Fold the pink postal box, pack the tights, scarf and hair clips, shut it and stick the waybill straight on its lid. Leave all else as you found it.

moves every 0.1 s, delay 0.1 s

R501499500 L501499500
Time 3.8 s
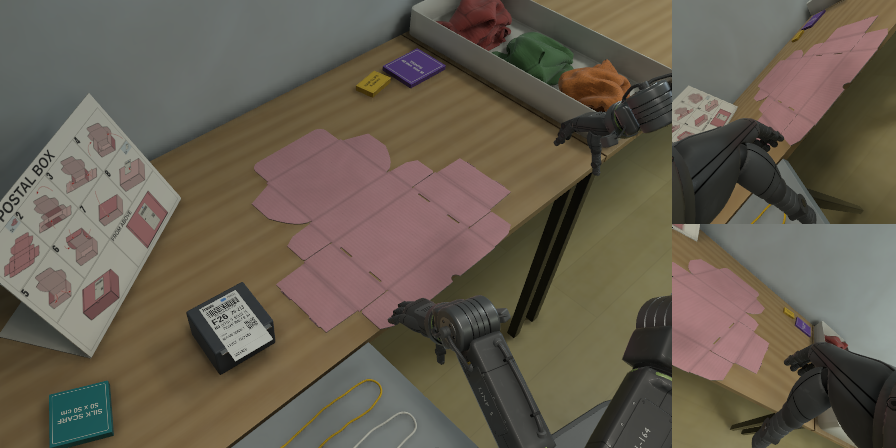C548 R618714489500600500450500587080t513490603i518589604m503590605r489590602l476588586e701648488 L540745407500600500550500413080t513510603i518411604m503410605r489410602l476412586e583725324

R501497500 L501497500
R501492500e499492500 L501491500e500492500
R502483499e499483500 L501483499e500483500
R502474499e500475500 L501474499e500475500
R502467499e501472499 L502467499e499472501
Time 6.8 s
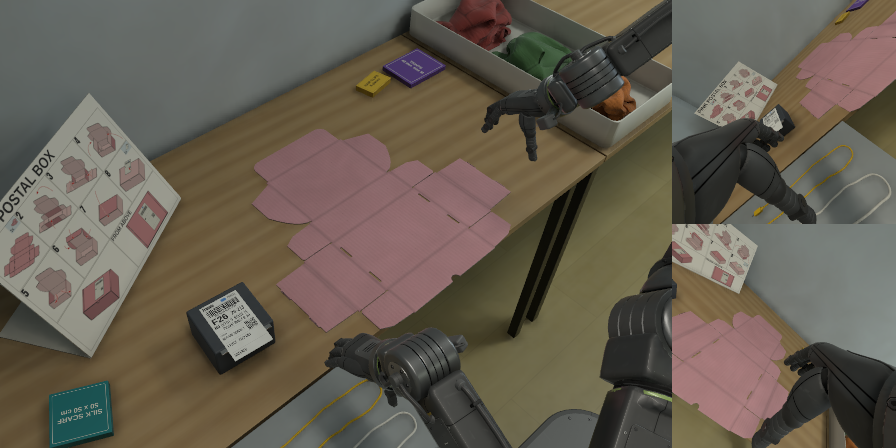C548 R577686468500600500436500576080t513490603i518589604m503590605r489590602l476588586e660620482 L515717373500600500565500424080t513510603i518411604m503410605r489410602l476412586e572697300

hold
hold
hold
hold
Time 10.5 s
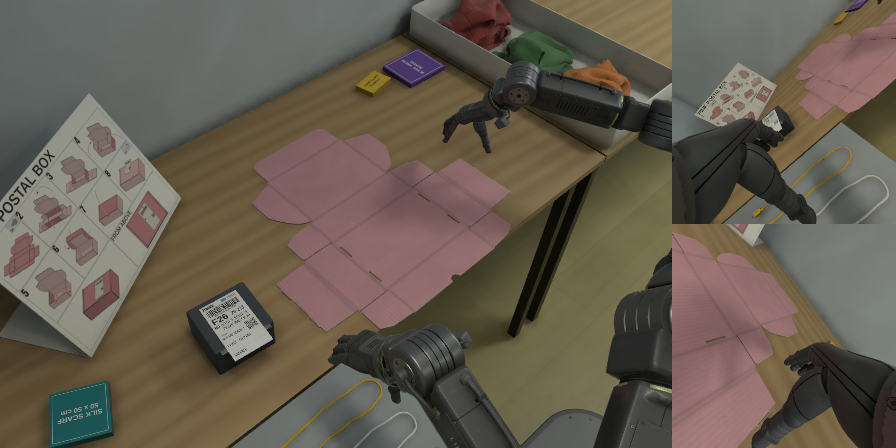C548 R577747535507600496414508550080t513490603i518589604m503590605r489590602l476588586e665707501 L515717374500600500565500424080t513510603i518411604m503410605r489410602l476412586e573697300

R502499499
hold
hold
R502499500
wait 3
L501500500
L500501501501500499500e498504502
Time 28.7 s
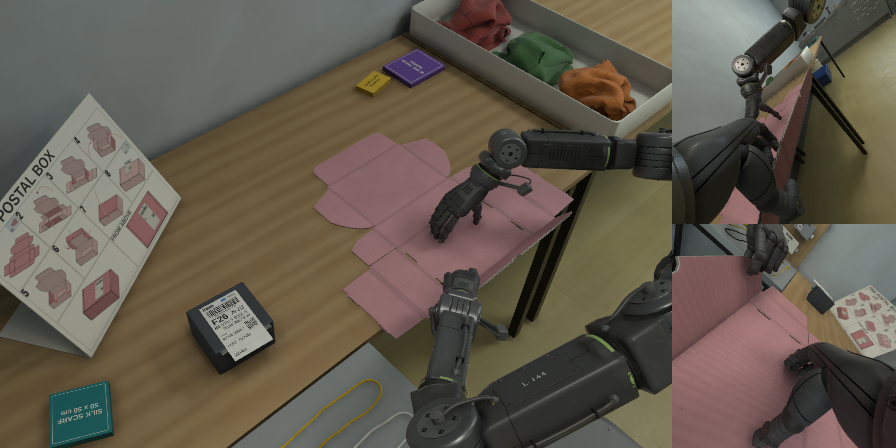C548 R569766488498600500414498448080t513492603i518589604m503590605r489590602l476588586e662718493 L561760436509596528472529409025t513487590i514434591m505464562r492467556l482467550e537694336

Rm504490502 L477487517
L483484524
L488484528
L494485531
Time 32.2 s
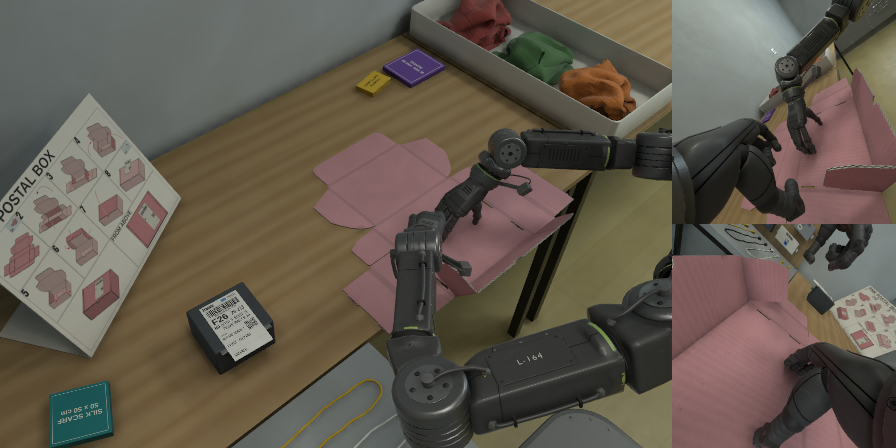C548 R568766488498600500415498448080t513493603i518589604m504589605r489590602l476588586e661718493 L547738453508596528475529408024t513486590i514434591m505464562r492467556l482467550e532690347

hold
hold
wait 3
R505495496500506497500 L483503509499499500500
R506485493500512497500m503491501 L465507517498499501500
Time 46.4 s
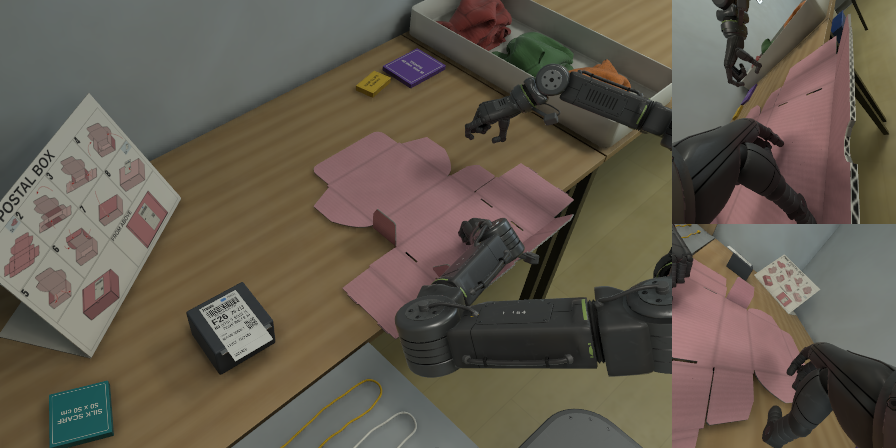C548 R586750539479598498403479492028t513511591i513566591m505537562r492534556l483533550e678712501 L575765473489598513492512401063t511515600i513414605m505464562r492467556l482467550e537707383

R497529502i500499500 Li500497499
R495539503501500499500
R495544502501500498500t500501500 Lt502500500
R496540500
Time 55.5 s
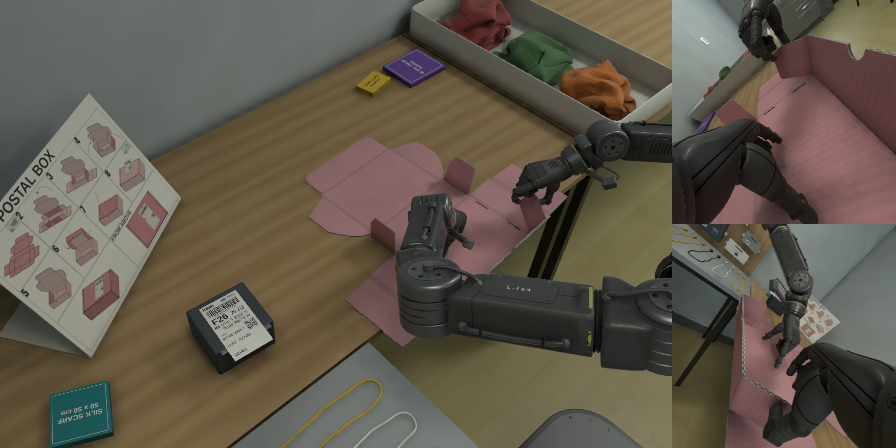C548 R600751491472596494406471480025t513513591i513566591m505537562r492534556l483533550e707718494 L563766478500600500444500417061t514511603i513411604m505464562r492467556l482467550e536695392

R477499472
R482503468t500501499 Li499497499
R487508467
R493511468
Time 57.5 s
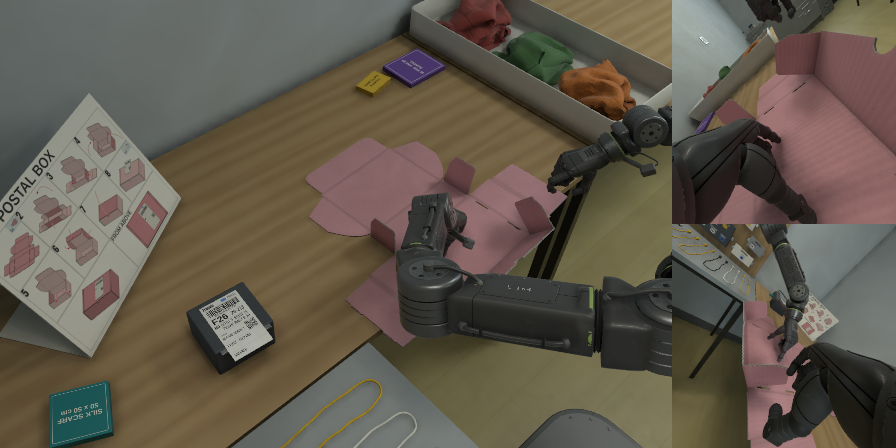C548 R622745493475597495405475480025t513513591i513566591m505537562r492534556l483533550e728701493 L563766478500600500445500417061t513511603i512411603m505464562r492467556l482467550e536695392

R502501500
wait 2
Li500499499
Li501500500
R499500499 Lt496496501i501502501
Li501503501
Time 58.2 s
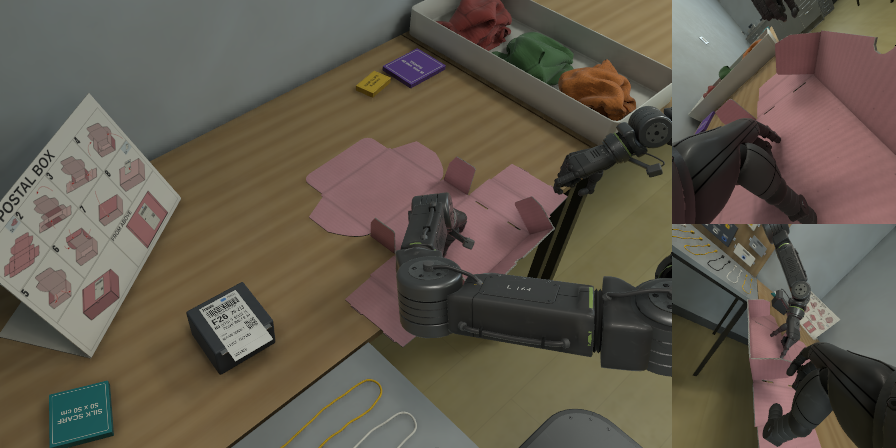C548 R624746493476597495405475480025t513513591i513566591m505537562r492534556l483533550e728701493 L563766478500600500445500417061t513511603i513411603m505464562r492467556l482467550e536695392

Li500505501
Li500506502
Li500507502
Li500508503
Lt496495501i501510502
Li501510502
Lt496494501i501511502
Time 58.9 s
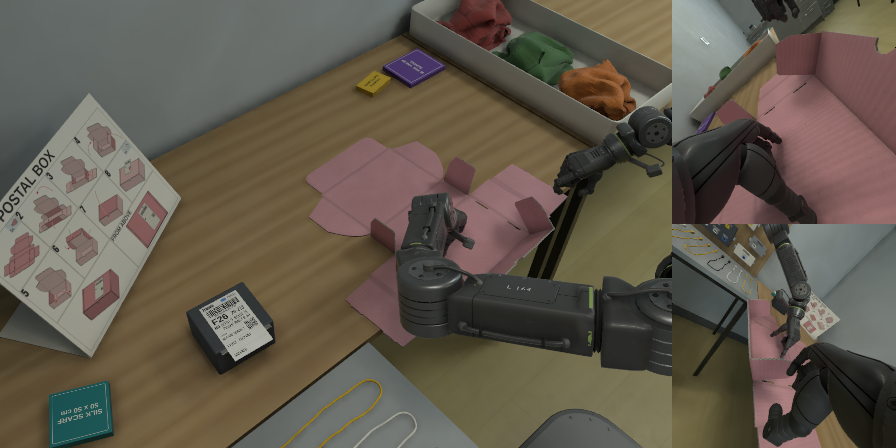C548 R623746493476597495405475480025t513513591i513566591m505537562r492534556l483533550e728701493 L563766478500600501445501417061t513512603i513412604m505464562r492467556l482467550e536695392

R503506507 Li501512503
R510515519500499502500
R516526530500499504500 Lt496493502
R519533536499499506500
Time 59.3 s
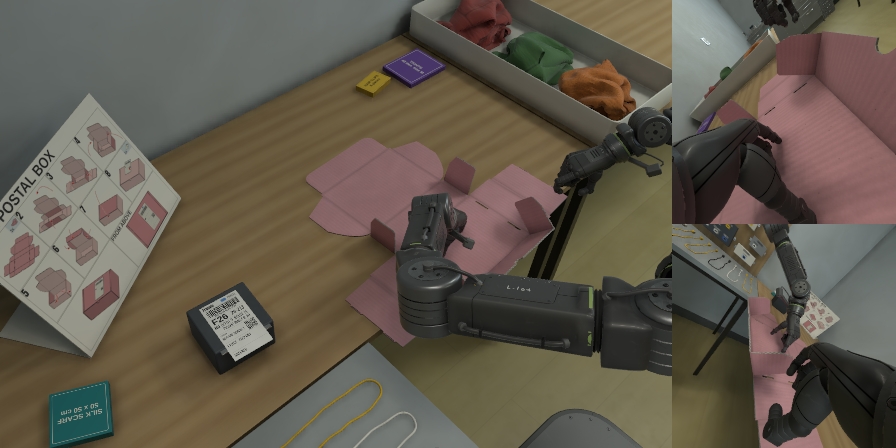C548 R626749498474596494406474479025t513513591i513566591m505537562r492534556l483533550e729701492 L563766478501600501445501417061t512512603i513412604m505464562r492467556l482467550e536695392

R516538533499500507500
R510543525498500509500
R505544516499501509500 Lt497492502
R502542510499501509500
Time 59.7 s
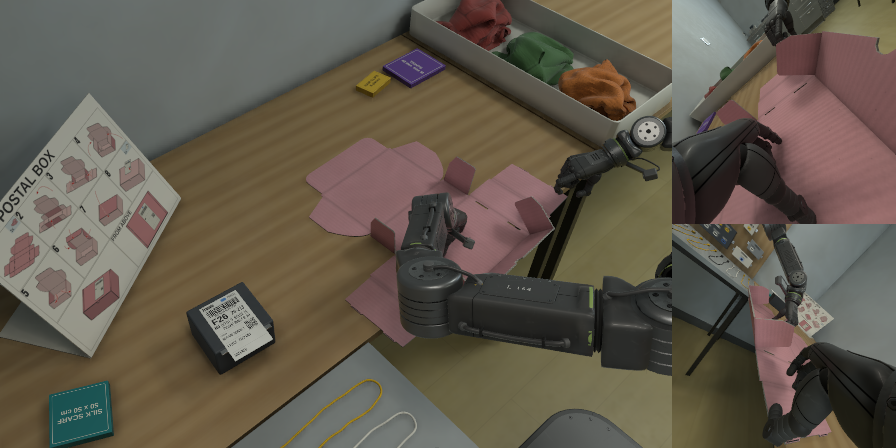C548 R630762507466593491409464480025t513513591i513566591m505537562r492534556l483533550e729708488 L563766478501600501445501417060t512511603i513413604m505464562r492467556l482467550e536695392

R496533508
R485520511500500501500
R480509512502500494500
R483503508503500486500 Lt497492502
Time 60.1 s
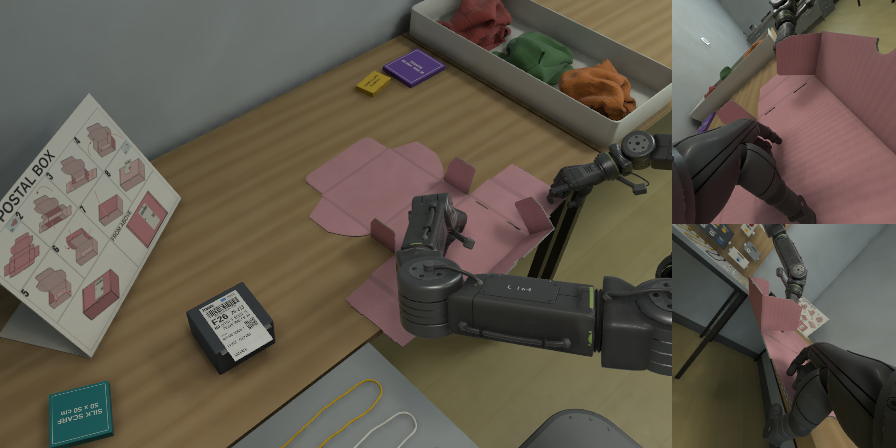C548 R626771511463592491410461480025t514513591i513566591m505537562r492534556l483533550e724716487 L563766478500600501445501417060t512511603i513413604m505464562r492467556l482467550e536695392

R490500504505501481500
R495497503507502478500
R495494503509503478500
R495493504510503478500t499501499e484485518 Li501512503
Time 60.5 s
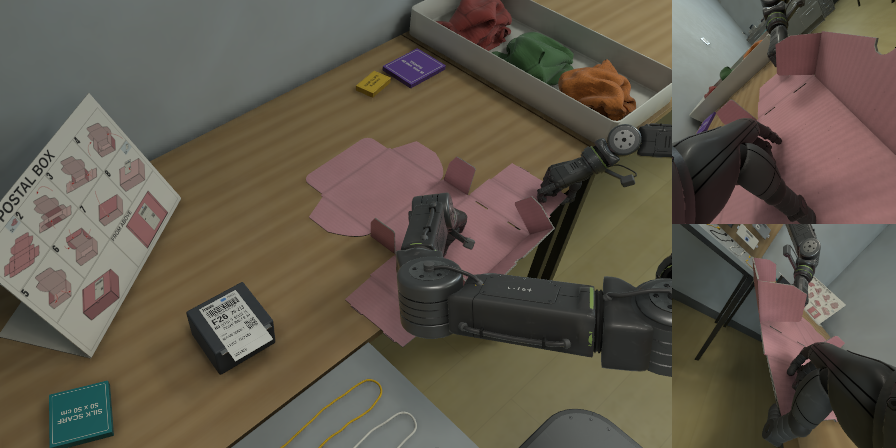C548 R625770512483599497404483479025t514512591i514564589m505537562r492534556l483533550e719712493 L563766478500600501445501417060t512511603i513413604m505464562r492467556l482467550e536695392

R494492504510503478500i499502503 Lt498492502
R493492504510503477500
R493492503509503477500i499503504
R494493501509503478500t500502499i498504505
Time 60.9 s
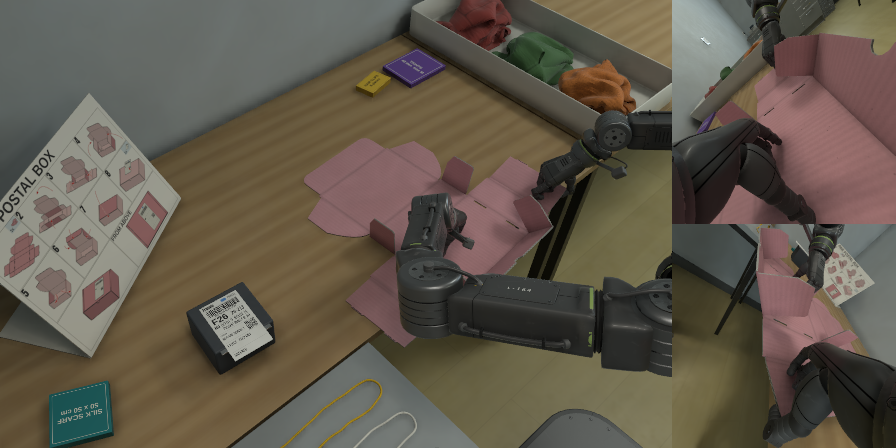C548 R623767513506599508402508481025t513512591i514564589m505537562r492534556l483533550e713709498 L563766478500600501445501417058t512510603i512414605m505464562r492467556l482467550e536695392

R495494499509503479500t500502498
R495495497508502478500t500503498i498505505
R496496498507502481500 Lt499493502i503510502
Rt501503498i498506505
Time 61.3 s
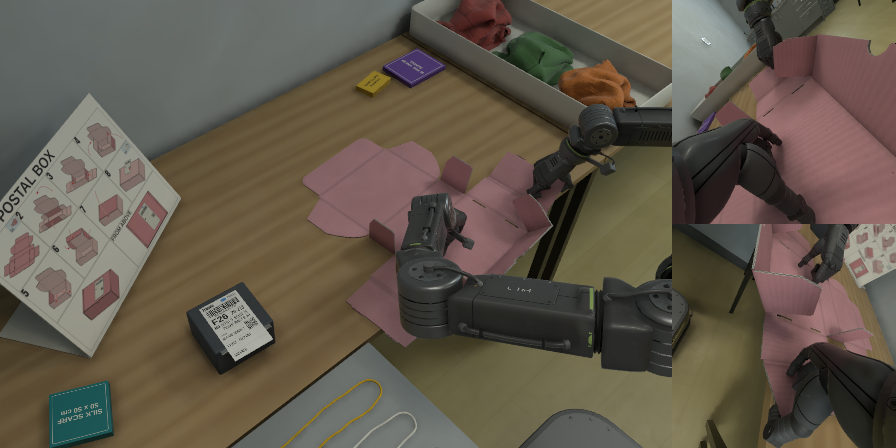C548 R622764512527595516406530485025t514512591i514564590m505537562r492534556l483533550e705709500 L563766478500600501445501417058t512510603i512414605m505464562r492467556l482467550e536695392

Lt499494502
Ri498507505
Rt501503498
Ri498508505
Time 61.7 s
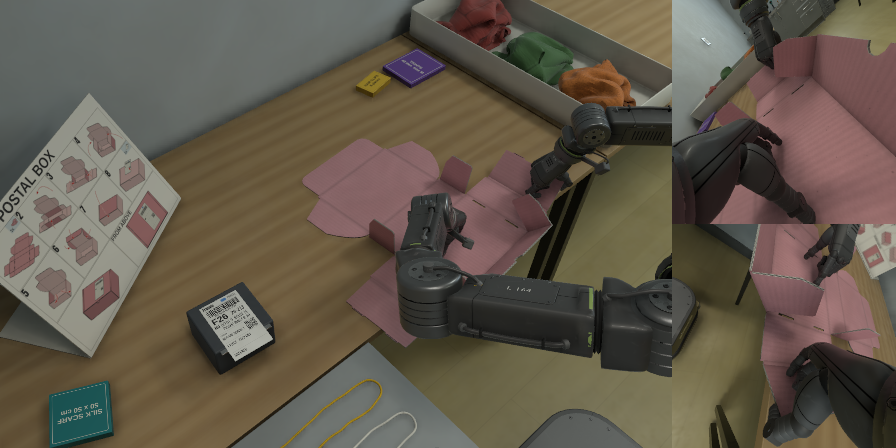C548 R622764512531593518407534486025t514513591i514564591m505537562r492534556l483533550e703709501 L563766478500600501445501417058t512510603i512415604m505464562r492467556l482467550e536695392

Rt501502497 Li503510503
Rt501502497
Ri497509505 Lt500495501i504510502
R500500500499500500500
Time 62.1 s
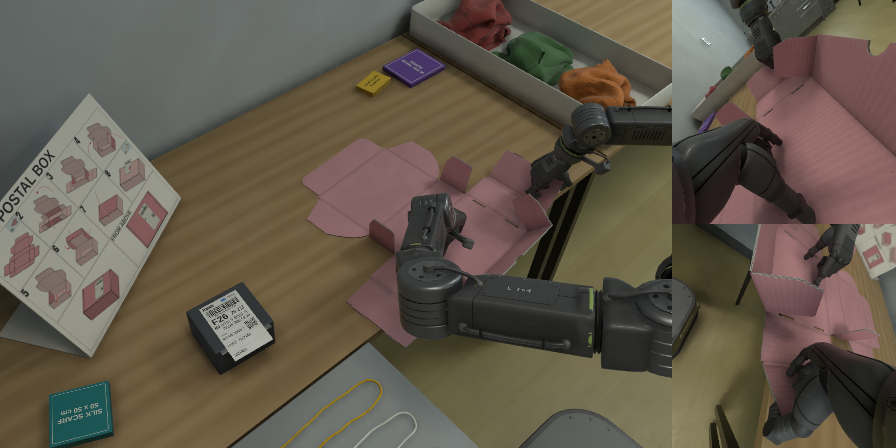C548 R622763512531593518407534486024t514514590i513564591m505537562r492534556l483533550e703709501 L563766478500600501445501417058t512510603i512415605m505464562r492467556l482467550e536695392

R498491498497500507500
R495481495495499513500t502501497i498509504
R492473493494499517500t500500499i499507501 Lt499495502
R489468489493498519500t499505500i502490497m500500499r500500498l500500499
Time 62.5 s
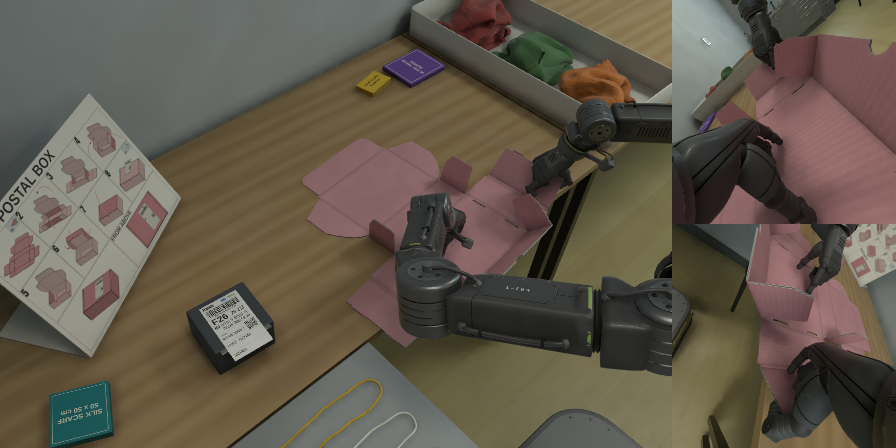C548 R621759511520597514404522483027t516515589i512574595m505537562r492534556l483533550e707708501 L563766479501600501445502417058t513510603i513415605m505464562r492467556l482467550e536695392

R486466487491498520500t499512498i503479493m500500497r500500497l500500498
R482465485490497520500t500517496i504476491
R479465483489496520500t499495501i500503499m500500501r500500501l500500501
R474466480489494520500t500493501
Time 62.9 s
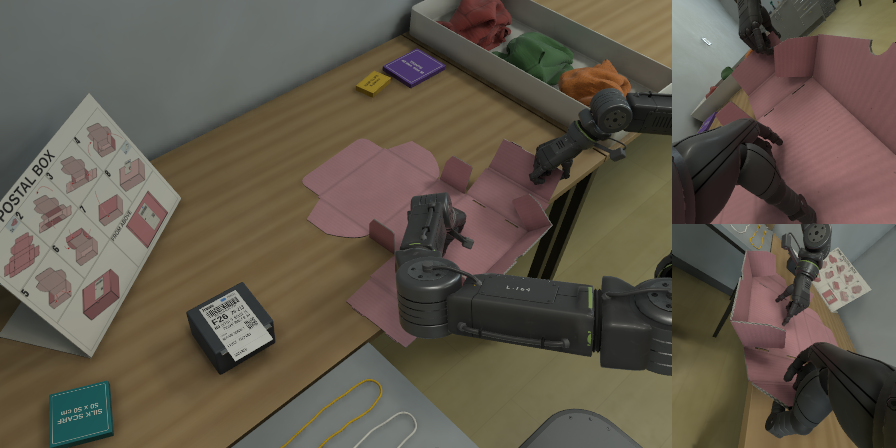C548 R615748507498600505402499479014t513518590i515553588m505537560r492534554l482533549e711706500 L563766478500600501445501417058t513510603i513415605m505464562r492467556l482467550e536695392

R468468477490493519500t500493501r500500502l500500502
R464472474492491517500
R461476470494491514500
R458483468495491511500t501501499
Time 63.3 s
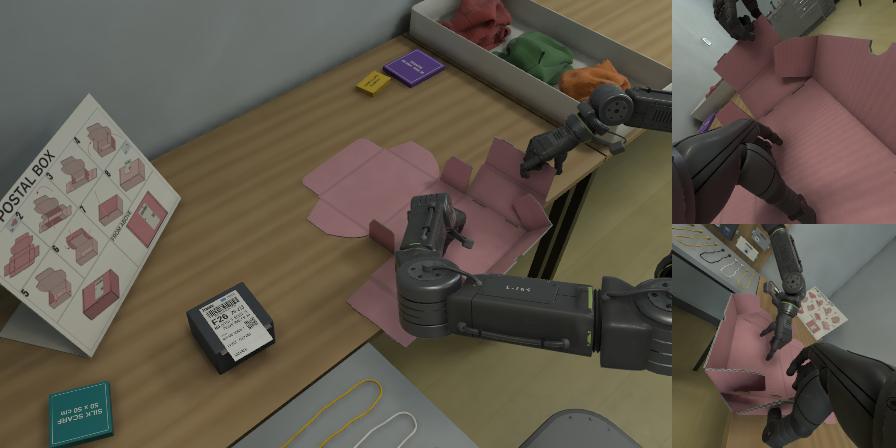C548 R604738498479598494407478471029t513509591i513565591m505537562r492534556l482533550e707709500 L563766478500600501445501416058t513510603i513415605m505464562r492467556l482467550e536695392

R455491467497491507500t501503499
R459498470498492505500t501504499 Lt499496501
R470501479t500505498r499499500
R486499492t501505498
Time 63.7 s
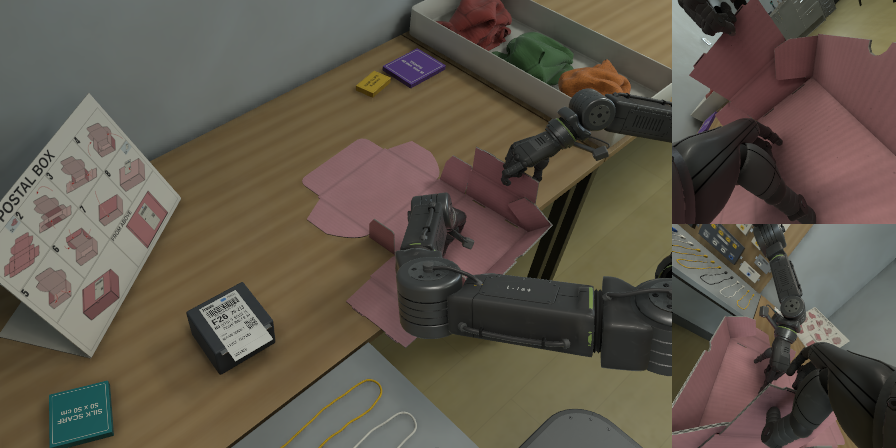C548 R591736489473596490411472464030t515509591i513565591m505538562r492534556l482533551e695713500 L563766478501600501445501417058t512510603i513415605m505464562r492467556l482467550e536695392

R502489507t500506498
R511478516499499500500t501506497m500498500r500500499e508486506
R513468520e507480509 Lt500496501
R509467516499498500500
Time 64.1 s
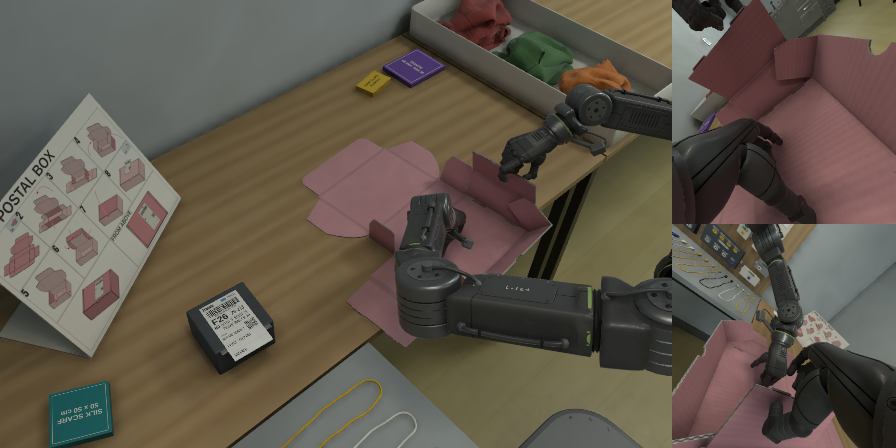C548 R593730492473596489412471463022t515516589i513565591m505536563r491534556l482533551e696710502 L563766478501600501445501417058t513510603i513415605m505464562r492467556l482467550e536695392

R505477510
R502488505500499500500t499498501
Rt498497502
hold
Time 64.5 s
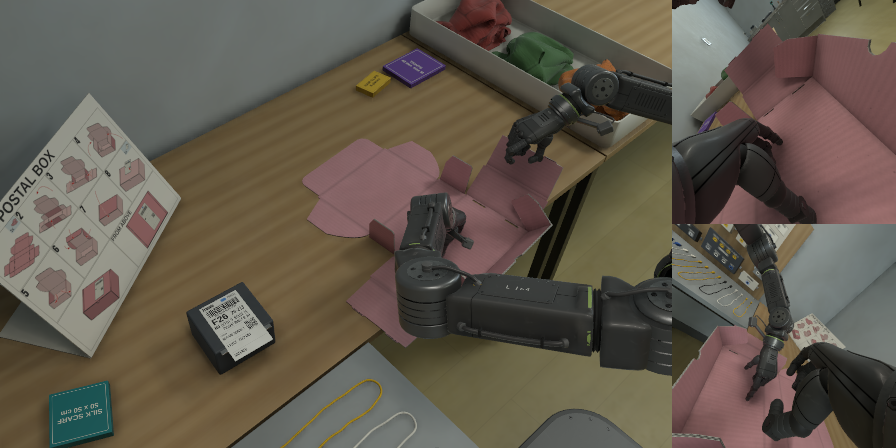C548 R594725495473596488412471462023t514515590i513565591m505536563r491534555l482533551e696707503 L563766478501600501445501417058t513510603i513415605m505464562r492467556l482467550e536695392

Li502510503
R500500499 Lt499495501
hold
Li502509502
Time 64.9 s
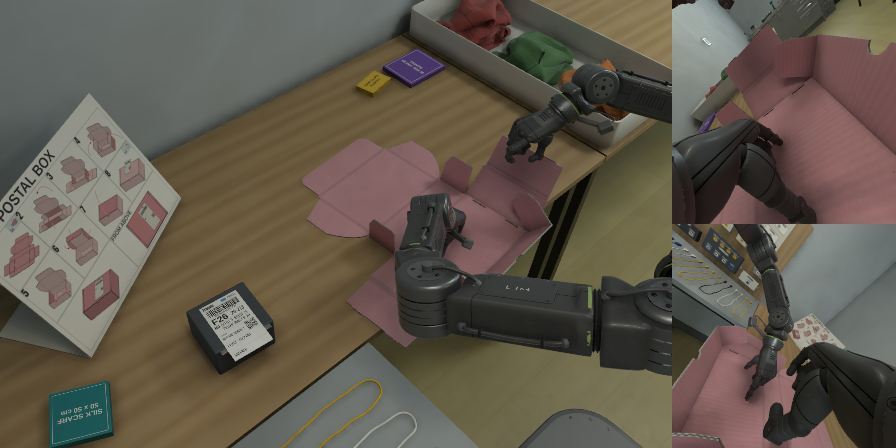C548 R594725495473596488412471462024t513514591i513565591m505536563r491534555l482533551e696707503 L563766478501600501445501417058t513510603i513415605m505464562r492467556l482467550e536695392

hold
hold
Lt499496500i502508502
hold
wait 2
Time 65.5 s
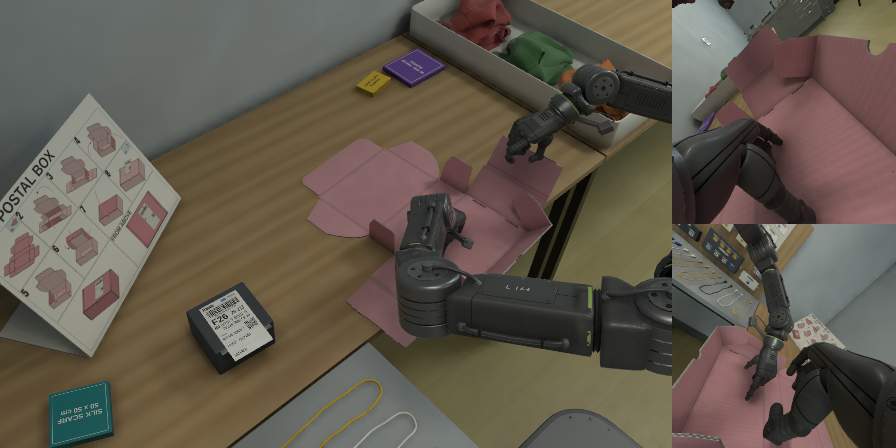C548 R594725495473596488412471462024t513514591i513565591m505536563r491534555l482533551e696707503 L562766478500600501445501417058t513510603i513415605m505464562r492467556l482467550e536695392

Lt500496501
hold
hold
L501507497i503508502
hold
hold
Li502507502
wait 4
Li502507501
hold
Li502506501
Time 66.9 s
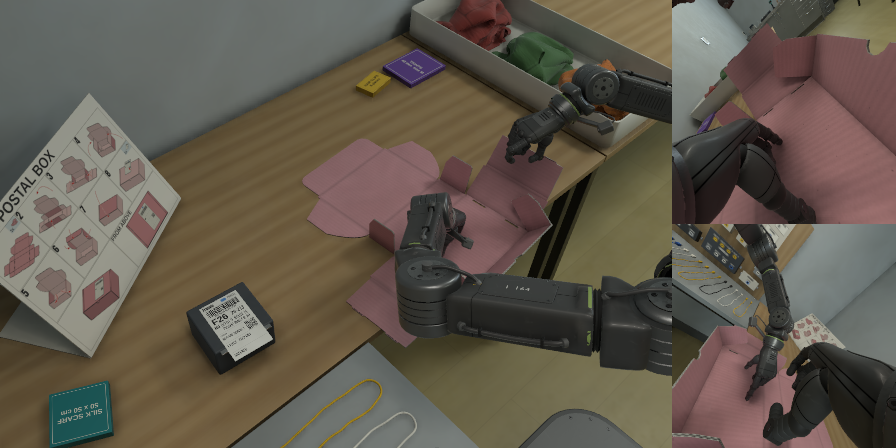C548 R594725495473596488412471462024t513514591i513565591m505536563r491534555l482533551e696707503 L562766478500600501445501417058t513510603i513414604m505464562r492467556l482467550e536695392

Li502507502
Li502508502
Li502509502
Lt500497500i502510502
Li502511503
hold
Lt500496501
Li502510502
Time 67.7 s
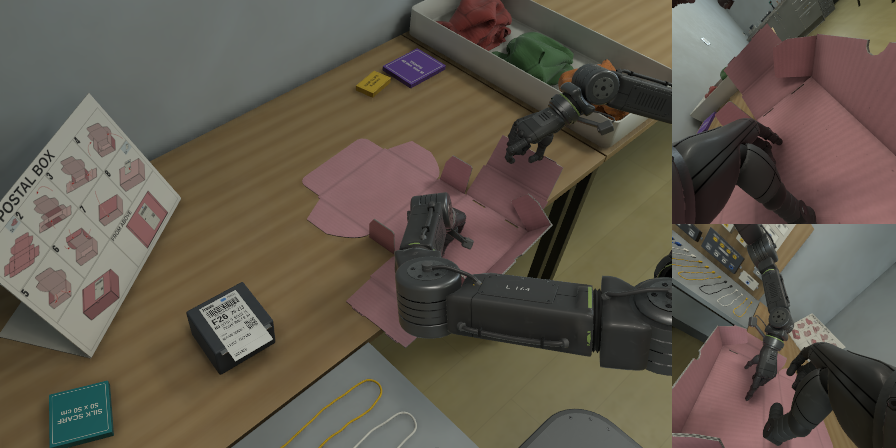C548 R594725495473596488412471462024t513514591i513565591m505536563r491534555l482533551e696707503 L563766478500600501445501417058t513510602i513415605m505464562r492467556l482467550e536695392

hold
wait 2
R488506515501496498500t500503500i500497500
R476512530502491496500t500505500i500495500
R466517542503487494500
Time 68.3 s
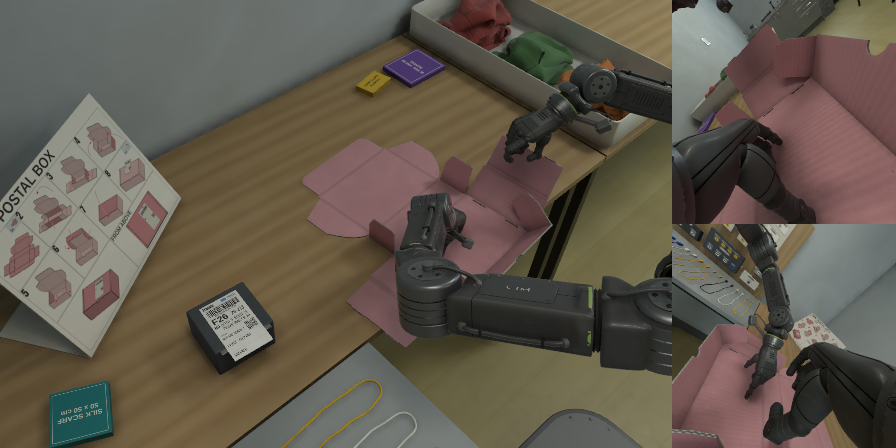C548 R591726499475596488413473458021t513516591i514563591m505536563r491534555l482533551e692708504 L563766478500600501445501417058t512510603i513415605m505464562r492467556l482467550e536695392

R462519546504486494500i501495500
R461521546504486494500e432480501
R462522544504487495500i500498500e430470499 Lt500497500
R464524541504491496500t500499500i500499500e429470493
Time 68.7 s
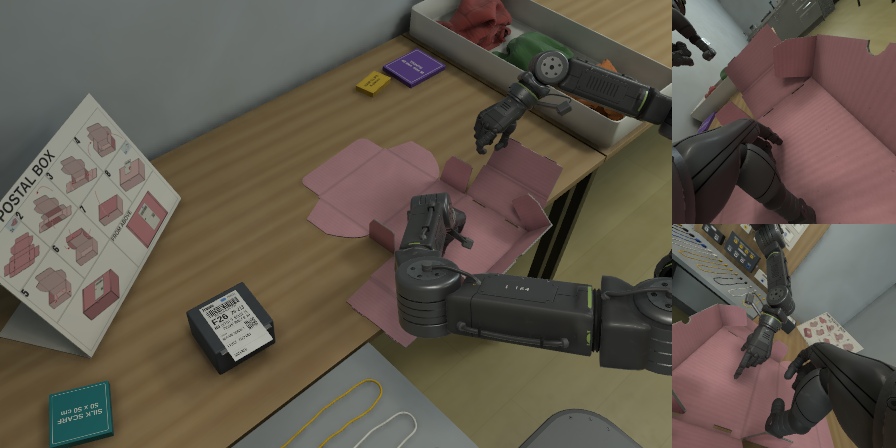C548 R579733513484598487420479444015t513519591i514558591m505536563r491534555l482533551e670703504 L562766478500600501445501417058t513510603i513415605m505464562r492467556l482467550e536695392

R466526538503495498500e425474482 Lt500496500
R473529530503498499500t501500500i500499500e426478475 Lt500497500
R481530520t501505499i501495499m500500498r500500499l500500498e427477468
R490524509t501503500i500501500m500501500r501500500l500500499
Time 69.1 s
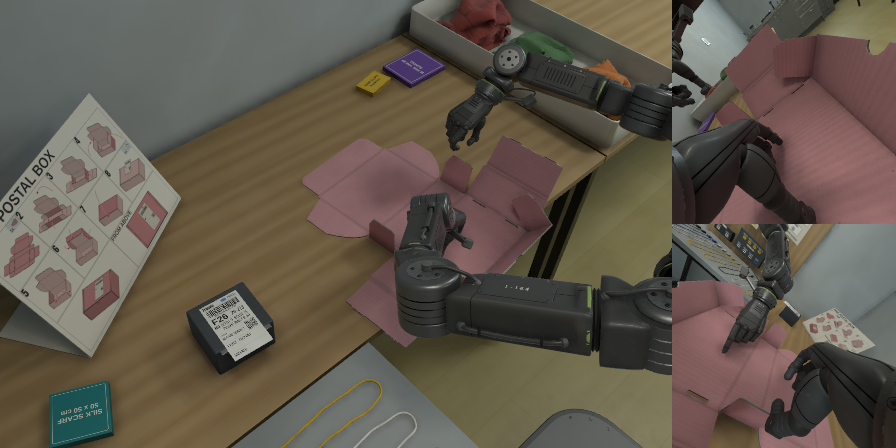C548 R569742525486598488422482440014t514519590i514556591m505536562r491534555l482533550e647695497 L562766478500600501445501417058t513510602i513414605m505464562r492467556l482467550e536695392

Ri500502500
Rm500500501r500500501
hold
hold
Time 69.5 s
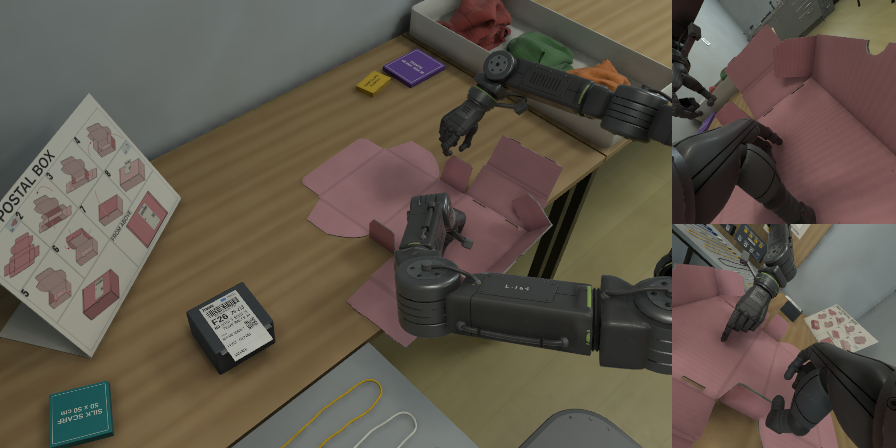C548 R568746525486598489422483440013t514521591i514558591m505536563r492534556l482533550e640693494 L562766478500600501445501417058t513510602i513414605m505464562r492467556l482467550e536695392

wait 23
Lt501497500
hold
Lt501497501
hold
hold
Lt501496501
hold
hold
Lt502497500
hold
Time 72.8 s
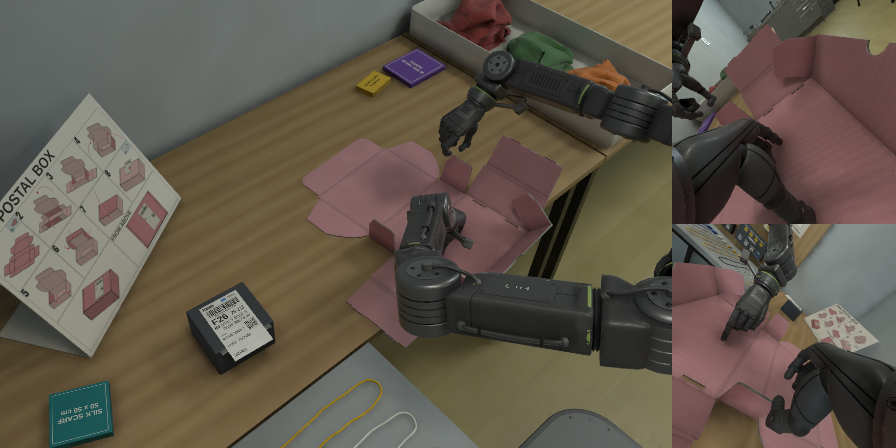C548 R568746525486599490422483440013t514521591i514558591m505536563r492534556l482533550e640693494 L562766478500600501444501417058t513509602i513414605m505464562r492467556l482467550e536695392

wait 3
Lt502497501
hold
hold
R501502500500506500500
R501504501500513500500e536522517
R502508501500518500500
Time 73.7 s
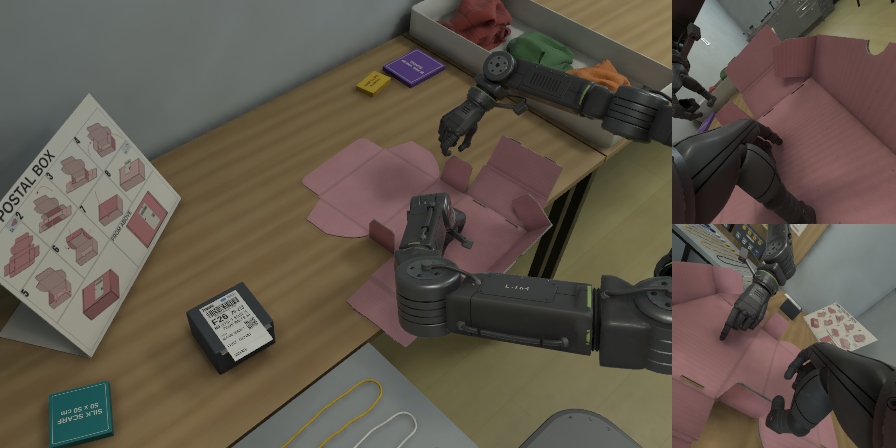C548 R568746526486599491419483444013t514521591i514558591m505536563r492534556l482533550e645696496 L562766478500600501444501417057t513509602i513414605m505464562r492467556l482467550e536695392

R502512499499519500500
R501521498499514501500
R501527498499508501500
R501523499 Li501510502
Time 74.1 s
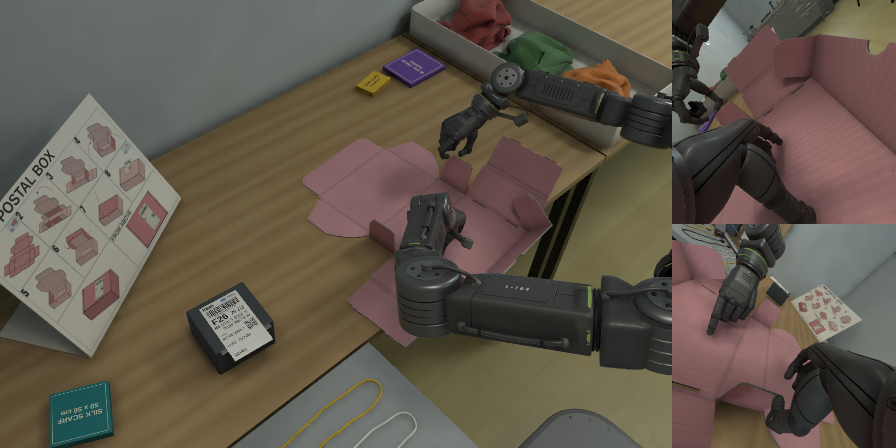C548 R568752526485599493410483459013t514521591i514558591m505536563r492534556l482533550e654703498 L562766478500600501444501417057t513509602i513415605m505464562r492467556l482467550e536695392

hold
hold
hold
Lt503498500
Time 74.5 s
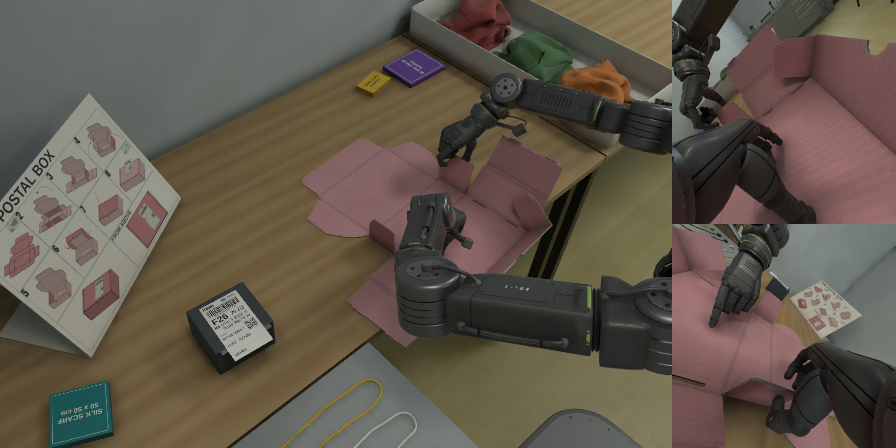C548 R568755526484598493410483460013t514521591i514558591m505536563r492534556l482533550e653704498 L562766478500600501444501417057t513509602i513415605m505464562r492467556l482467550e536695392

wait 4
Lt503497501
hold
hold
R501499499
hold
Rt500503500i500497500
Rt500505500i500495500
Li502510502
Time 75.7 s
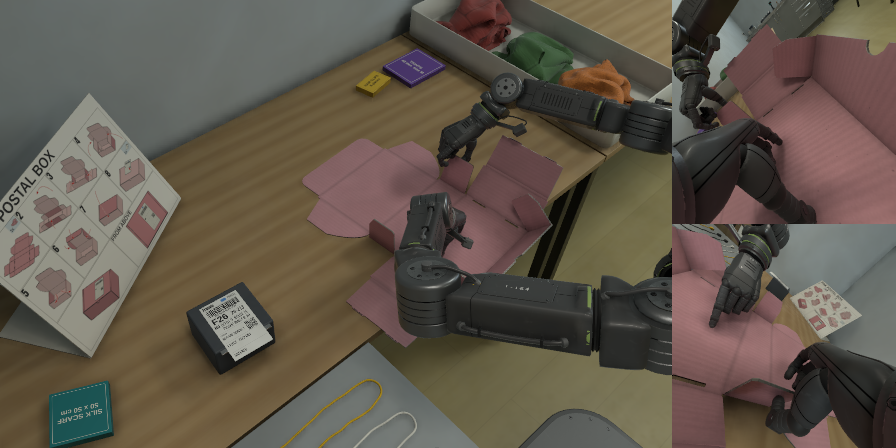C548 R568755526484598493410483460011t514522591i514557591m505536563r492534556l482533550e653704498 L562766478500600501444501417057t514509602i513415605m505464562r492467556l482467550e536695392

Rt500499500i501495500
Rt500497500i501495501
hold
Ri500495500
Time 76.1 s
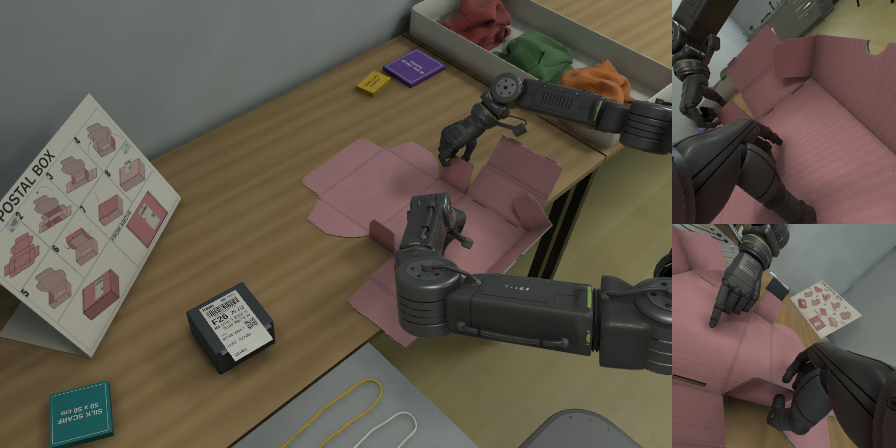C548 R568755526484598493410483460008t514522591i515551592m505536563r492534556l482533550e653704498 L562766478500600501444501417057t514509602i513415605m505464562r492467556l482467550e536695392

Ri500494500
hold
Rt500501500
Rt500505499i501497498m500500499r500500499
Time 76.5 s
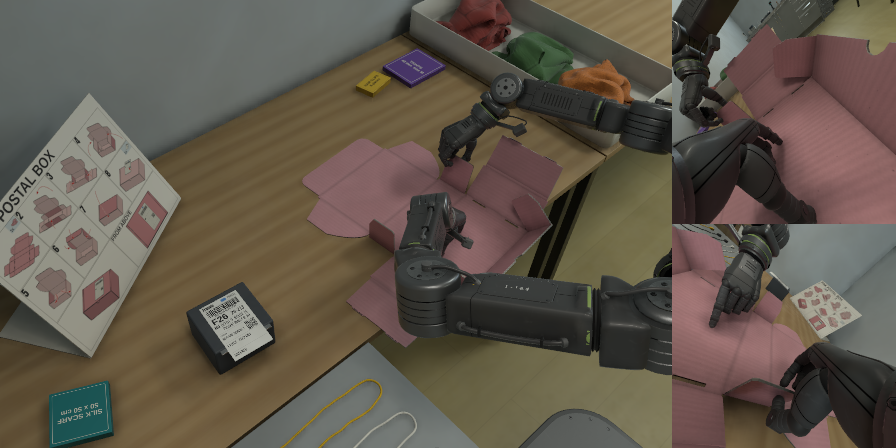C548 R568755526484598493410483460006t514521591i516545592m505536562r492534556l482533550e653704498 L562766478500600501444501417057t514509602i513415605m505464562r492467556l482467550e536695392

Rt500503500i500497499m500501500r500500499
Rt500503500r500501500
Rt501504498i501496498m500500499r500500499
Rt501509496i502493495m500500497r500500498l500500498
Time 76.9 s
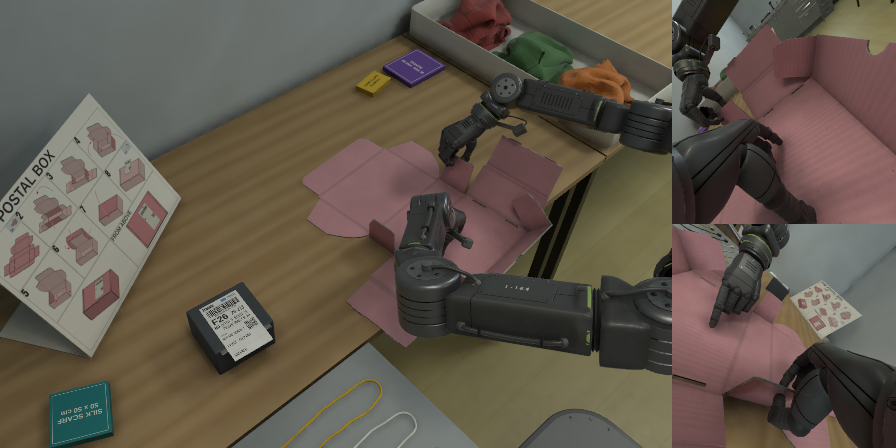C548 R568755526484598493410483460002t514525591i516542591m506537562r492534555l482533550e653704498 L562766478500600501444501417057t514509602i513415605m505464562r492467556l482467550e536695392

Rt501512494i502491493l501500498
Rr500500498 Li501510502
Rt501515493i502490493m500500497r500500498l501501498
R500499499500501500500r500500498
Rt502514493r500500498l500500498
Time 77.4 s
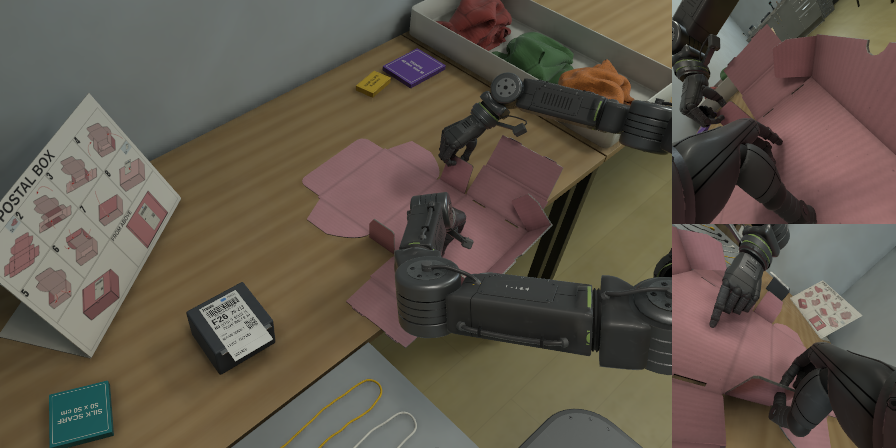C548 R568755526484598493410483459000t514526591i517539590m505538560r492534552l482533547e653704498 L562766478500600501444501417057t514509602i513415605m505464562r492467556l482467550e536695392

Rm500500498r500500498l500500498
R502498497500499500500m500500498r500500498
R505495494500497500500
R510491490500495500500m500500498r500501498l500501498
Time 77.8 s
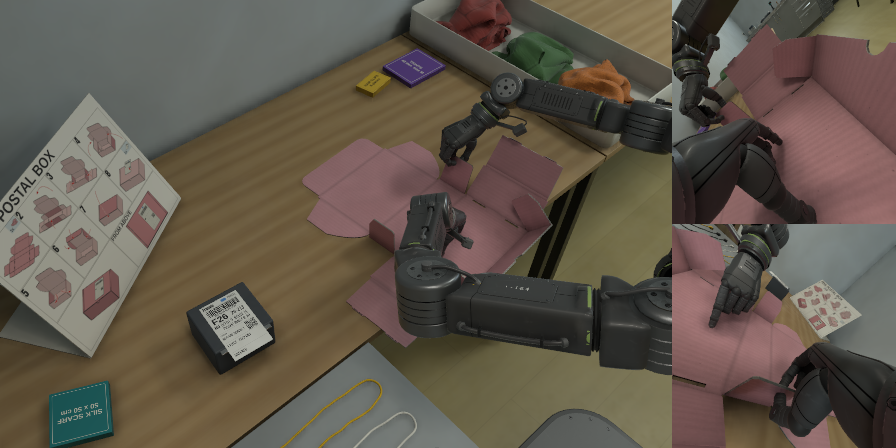C548 R568755526484599493410483459000t514526591i517539590m505539557r492534550l482534545e654704498 L562766478500600501444501417057t514509602i513415605m505464562r492467556l482467550e536695392

R514488485500493500500
R519488481500491500500t503512494i502491494m500500498
R521488478500490500500t503513493i502490493m500500498r500501499l500501499
R523491476499489500500t503513492i503489491e526502508
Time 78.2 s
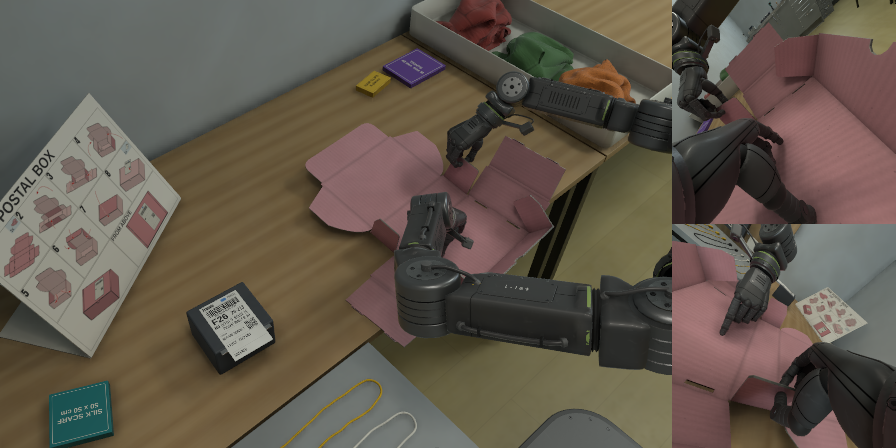C548 R573752521485599492414483452000t514528591i517540591m505539555r492535548l482535543e662706501 L563766478501600501444501417057t514509602i516415605m505464562r492467556l482467550e536695392

R523495475499489500500t503515492i503487489m500499498 Li498510502
R524500474499489500500r499501499 Lt502498500
R523504474499491500500
R522510475
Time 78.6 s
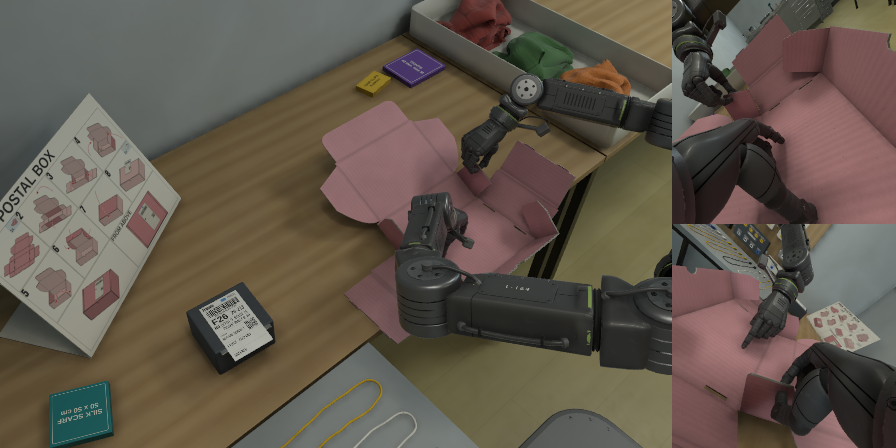C548 R580750514485598490420483442000t513528591i516540591m506538553r491536547l482535542e671707503 L563766478501600501444501417056t515508602i517415605m505464562r492467556l482467550e536695392

R520515478499497499500 Li496510501
R516518482
R512519485 Li496510502
R508517490t504513495 Li495510502
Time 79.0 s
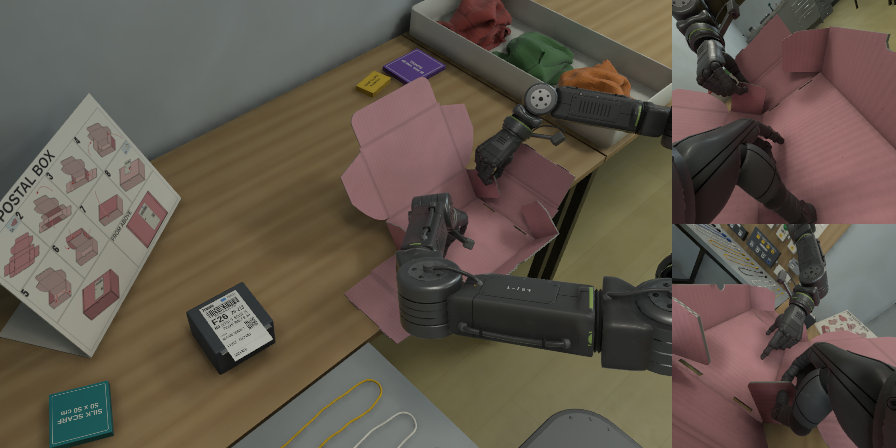C548 R586753507486598490422483440000t513529589i516540591m506538553r491536547l482535542e678710502 L563766478501600501444501417056t514508602i516415605m505464562r492467556l482467550e536695392

R505515494
Li495510501
Rt503514494i503487490
Li496509501
